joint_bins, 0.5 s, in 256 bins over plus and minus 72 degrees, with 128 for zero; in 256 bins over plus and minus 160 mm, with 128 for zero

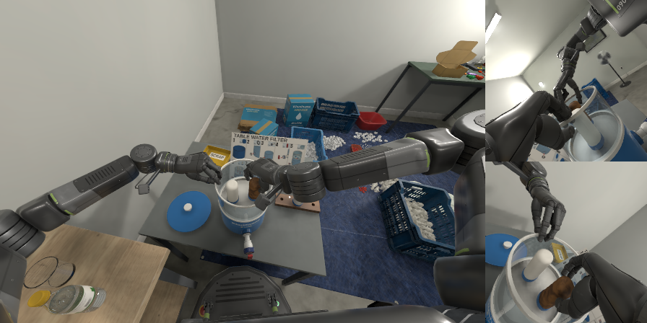R joints 100 45 -117 135 -155 55 -94, 399 -70 236, 17 11 -98, 84 51 20, 43, tips 13 17 124, 24 74 125, 6 76 126, -10 42 56, -22 42 51. L joints 57 49 -69 97 143 -51 -84, 411 58 249, -6 -64 -77, 7 76 -64, 2, tips 16 -35 123, 25 -52 126, 6 -51 125, -10 -43 56, -22 -41 51. Torso joints 274. Base. Head -4 46. Camera 99 -6 697, 65 -5 -76, -7 -100 0

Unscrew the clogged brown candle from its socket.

124 81 138 111 169 212 209 121 130 129 128 128 129 128 128 127 128 128 127 134 128 127 132 128 128 128 128 128 128 128 0 128 128 128 128 128 128 128 128 128 128 128 128 128 128 128 127 128 128 128 128 128
